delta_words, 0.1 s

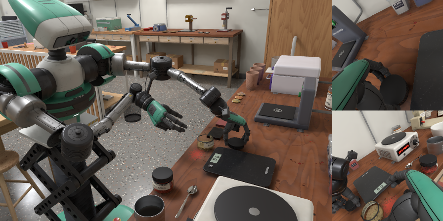R 37 441 897, 84 54 6, 7 1 -100, 85, tips 15 -3 124, 24 97 125, 6 96 125, -10 40 66, -22 39 59. L 251 537 897, 0 100 0, -98 0 -21, 54, tips 15 -10 124, 25 -81 126, 6 -77 125, -10 -43 56, -22 -42 51. Camera 564, -2 40 92, 100 5 0

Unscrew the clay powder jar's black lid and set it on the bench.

R left 5 up 6 near 1 tipaway 0 open 1t500500500i500500500m500500500r500501499l500500500 L down 3 tipaway 0 close 15t504461490i497525495m501515496r500500500l500500500
